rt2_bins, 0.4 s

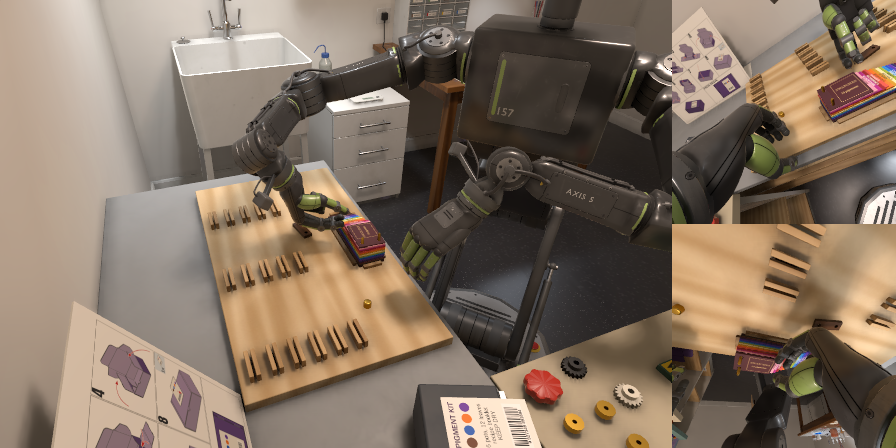R 392 -283 100, -54 79 -29, -3 -37 -93, 13, tips 15 33 124, 24 61 125, 6 61 125, -10 41 66, -21 39 59. L 430 -89 88, -9 -11 -99, -80 61 0, 35, tips 15 -22 125, 21 -71 125, 4 -72 126, -12 -73 122, -27 -75 109. Base. Camera 1046 66 618, -71 -39 -59, -48 88 0

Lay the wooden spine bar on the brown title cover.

0 135 109 149 82 77 138 219 128 128 128 127 127 128 128 128 128 128 128 128 128 128 128 128 128 128 128 128 128 162 128 128 128 128 128 128 128 128 128 128 128 128 128 128 128 128 128 128
